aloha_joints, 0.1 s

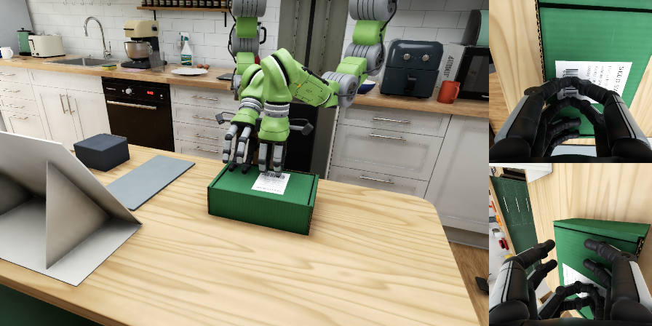R joints -25 -30 44 98 139 83 -1, 519 -72 970, 71 2 -70, -70 -2 -71, 43, tips 19 -31 147, 18 29 146, -18 28 146, -18 -31 147. L joints -25 -4 55 62 123 143 -30, 485 15 951, 4 0 -100, 100 3 4, 0, tips 19 6 144, 18 -4 145, -18 -5 144, -18 5 144. Torso joints 779. Base. Camera 1172 165 1309, -86 -28 -44, -32 95 3
[-0.434, -0.069, 0.953, 1.076, 2.138, 2.497, -0.522, 0.00, 0.019, 0.006, 0.144, 0.018, -0.004, 0.145, -0.018, -0.005, 0.144, -0.018, 0.005, 0.144, -0.432, -0.521, 0.768, 1.707, 2.425, 1.447, -0.017, 0.34, 0.019, -0.031, 0.147, 0.018, 0.029, 0.146, -0.018, 0.028, 0.146, -0.018, -0.031, 0.147, 0.779, 0.000, 0.000, 0.000]

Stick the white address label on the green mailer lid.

[-0.404, 0.045, 0.877, 1.010, 2.186, 2.447, -0.512, 0.00, 0.019, -0.013, 0.134, 0.018, 0.025, 0.127, -0.018, 0.022, 0.128, -0.018, -0.022, 0.128, -0.437, -0.518, 0.757, 1.699, 2.423, 1.437, -0.003, 0.44, 0.019, -0.031, 0.147, 0.018, 0.042, 0.148, -0.018, 0.040, 0.148, -0.018, -0.031, 0.147, 0.778, 0.000, 0.000, 0.000]
